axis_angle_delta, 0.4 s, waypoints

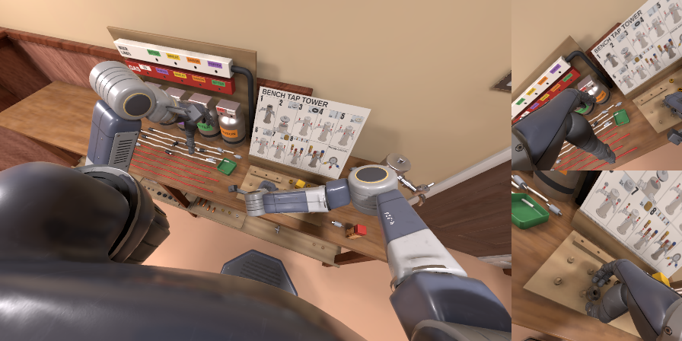R 395 95 807, 0 1 -100, 100 -8 0, 39, tips 15 19 124, 24 74 125, 6 74 125, -10 40 66, -22 39 59. L 382 296 1130, 0 0 -100, -100 0 0, 96, tips 15 12 123, 21 -106 124, 4 -106 125, -13 -107 122, -28 -104 102. Base. Camera 98 25 1505, 50 18 -85, 33 -94 0

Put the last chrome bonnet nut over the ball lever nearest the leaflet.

right position: 0.0 0.0 0.0; gripper: 3.1; thumb: 0.0 0.4 0.0; index: 0.0 -0.3 0.0; middle: 0.0 -0.4 0.0; ring: 0.0 0.0 0.0; little: 0.0 0.0 -0.1
left position: 0.0 0.0 0.0; rotation: 0.65 -0.76 -0.01 0.1
base: 0.0 -0.1 0.0
